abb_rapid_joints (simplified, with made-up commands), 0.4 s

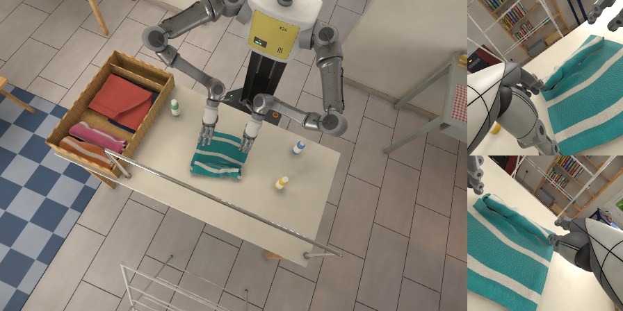R joints 74 52 -112 127 6 -68 115, 554 -109 897, 14 3 -99, 98 17 14, 42, tips 29 100 107, 29 152 108, 5 164 112, -19 156 106. L joints 72 43 -108 130 14 -89 124, 530 78 897, 14 1 -99, -99 -7 -14, 104, tips 9 10 133, 25 -112 135, 6 -113 136, -11 -113 131. Torso joints 774. Base. Camera 1134 121 2218, -35 -5 -93, -39 92 10
T_ROB_R: MoveAbsJ [73.8,52.0,-112.2,127.1,6.1,-68.3,114.9], v10, fine, tool0;
T_ROB_R: g_MoveTo 42.1;
T_ROB_R: Set_thumb [29.1,99.5,106.5];
T_ROB_R: Set_index [28.5,151.9,108.1];
T_ROB_R: Set_middle [4.8,163.9,111.7];
T_ROB_R: Set_ring [-19.1,155.9,105.9];
T_ROB_L: MoveAbsJ [71.6,42.6,-108.1,129.6,13.7,-88.8,124.4], v10, fine, tool0;
T_ROB_L: g_MoveTo 103.7;
T_ROB_L: Set_thumb [8.7,10.3,133.0];
T_ROB_L: Set_index [25.1,-111.8,135.1];
T_ROB_L: Set_middle [6.4,-112.9,135.6];
T_ROB_L: Set_ring [-11.1,-113.3,130.9];
Set_torso [773.9];
Set_base [0.0,0.0,0.0];

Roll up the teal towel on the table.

T_ROB_R: g_MoveTo 103.3;
T_ROB_R: Set_thumb [9.4,-5.4,134.8];
T_ROB_R: Set_index [25.2,114.3,133.5];
T_ROB_R: Set_middle [6.7,112.7,135.0];
T_ROB_R: Set_ring [-11.1,118.6,129.9];
T_ROB_L: Set_thumb [9.2,10.5,133.1];
T_ROB_L: Set_index [25.1,-111.9,135.3];
T_ROB_L: Set_middle [6.5,-113.0,135.9];
T_ROB_L: Set_ring [-11.0,-113.1,131.0];
Set_base [0.2,0.0,0.0];
